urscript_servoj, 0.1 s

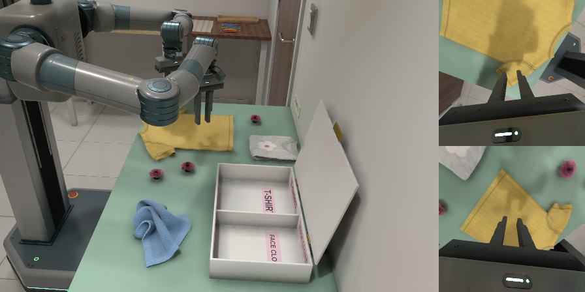R joints 82 20 -81 101 -95 98 -43, 571 -36 76, -2 -1 -100, -84 -54 2, 28. L joints 78 38 -79 132 86 -99 35, 441 145 71, -1 -1 -100, -84 -54 1, 28. Torso joints 612. Base. Camera 659 -1222 723, -2 84 -54, 100 4 4
servoj([1.4364, 0.3533, -1.4147, 1.7612, -1.6591, 1.7116, -0.7534]) # right
rq_move(199) # right
servoj([1.3686, 0.6696, -1.3754, 2.3049, 1.4998, -1.7221, 0.6194]) # left
rq_move(199) # left
set_torso([0.612])
set_base([0.000, 0.000, 0.0000])

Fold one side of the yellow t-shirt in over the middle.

servoj([1.4508, 0.2975, -1.4251, 1.6619, -1.6814, 1.6898, -0.9810]) # right
servoj([1.3635, 0.6953, -1.3685, 2.3173, 1.4984, -1.7297, 0.8058]) # left
rq_move(193) # left
